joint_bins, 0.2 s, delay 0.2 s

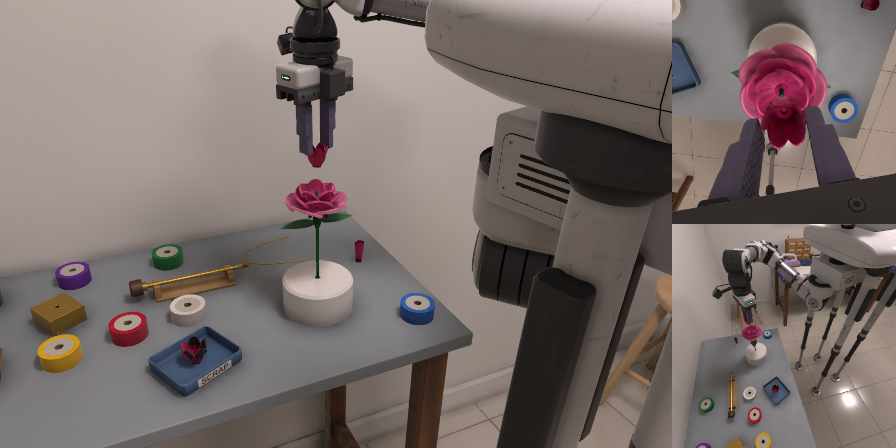R joints 66 114 -66 113 -58 100 -131, 623 -7 298, 0 0 -100, 12 -99 0, 32. Torso joints 598. Base. Camera -34 492 588, 69 -56 -46, -63 -78 1

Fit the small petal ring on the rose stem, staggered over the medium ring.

129 128 128 129 128 128 128 74 128 128 128 128
